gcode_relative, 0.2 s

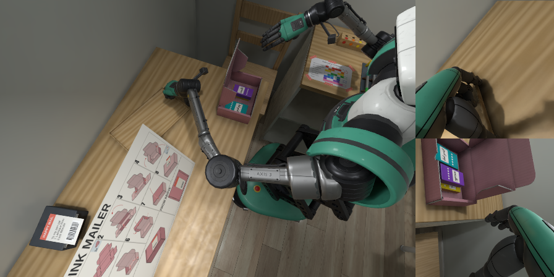R 460 -207 969, 42 -15 -89, 39 92 3, 96, tips 15 -13 123, 21 105 124, 4 107 125, -13 107 121, -28 104 103. L 665 202 811, 0 -2 -100, -100 -2 0, 73, tips 17 13 123, 16 -106 124, 6 -43 74, -10 -40 67, -22 -39 60. Base. Camera 238 504 1570, 23 -29 -93, -75 -66 2

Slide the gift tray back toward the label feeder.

T2 G91 G1 X1.0 Y20.0 Z0.0 A3.5 B0.0 C0.5 S70.7
T2 M100 (thumb) 0.0 -1.3 -0.1
